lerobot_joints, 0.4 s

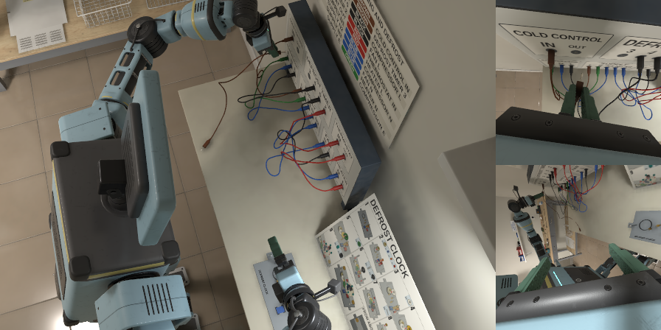R joints -16 109 53 110 -23 65 -165, 407 -232 387, 2 84 -55, 23 -54 -81, 110. L joints 116 60 -77 81 86 -84 11, 605 428 288, 40 -9 -91, -18 -98 2, 12. Torso joints 455. Base. Camera 257 -527 1623, 10 41 -91, 96 -29 -2
{"right_j1.pos": -16.1, "right_j2.pos": 109.2, "right_j3.pos": 53.3, "right_j4.pos": 110.3, "right_j5.pos": -22.7, "right_j6.pos": 65.5, "right_j7.pos": -164.7, "right_grip.pos": 100, "left_j1.pos": 116.5, "left_j2.pos": 59.7, "left_j3.pos": -76.5, "left_j4.pos": 80.5, "left_j5.pos": 86.5, "left_j6.pos": -84.5, "left_j7.pos": 10.8, "left_grip.pos": 11, "t1.pos": 454.9, "forward.pos": 0.0, "left.pos": 0.0, "turn_left.pos": 0.0}

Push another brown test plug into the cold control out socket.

{"right_j1.pos": -16.1, "right_j2.pos": 109.1, "right_j3.pos": 53.4, "right_j4.pos": 110.3, "right_j5.pos": -22.7, "right_j6.pos": 65.5, "right_j7.pos": -164.8, "right_grip.pos": 100, "left_j1.pos": 115.3, "left_j2.pos": 55.2, "left_j3.pos": -77.8, "left_j4.pos": 75.2, "left_j5.pos": 80.8, "left_j6.pos": -83.0, "left_j7.pos": 20.0, "left_grip.pos": 0, "t1.pos": 454.9, "forward.pos": 0.0, "left.pos": 0.0, "turn_left.pos": 0.0}
